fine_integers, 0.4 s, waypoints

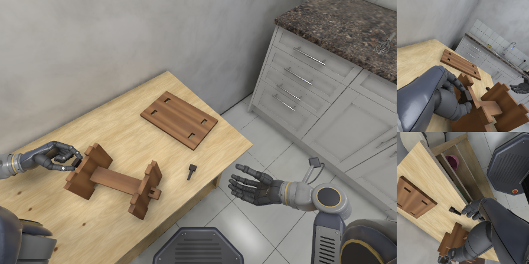R 310 -115 138, 47 89 0, 0 0 -100, 80, tips 15 0 124, 21 94 126, 4 95 125, -13 95 122, -28 95 107. L 352 392 128, -28 -90 -34, -95 31 -4, 11, tips 14 -29 124, 15 -66 125, 7 -44 67, -10 -42 60, -22 -40 54. Base. Head 0 57. Camera 102 2 690, 54 0 -84, 0 -100 0
31012,-11536,13773,-15390,3822,-3773,7957,1526,-39,12417,2093,9380,12551,400,9456,12522,-1261,9520,12171,-2798,9544,10687,35180,39188,12794,11648,-16424,8658,1129,1422,-2877,12412,1492,-6628,12523,658,-4385,6712,-1044,-4173,6018,-2174,-4047,5446,0,0,0,-13,9947

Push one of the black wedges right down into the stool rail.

30993,-11548,13779,-15383,3812,-3782,7973,1532,-44,12416,2090,9399,12549,399,9437,12521,-1266,9529,12181,-2797,9543,10695,35061,38811,11802,11951,-16476,8579,0,1449,-3302,12324,1531,-6118,12433,652,-4395,6739,-1057,-4175,6025,-2138,-4046,5450,11,-14,-3,-8,9945
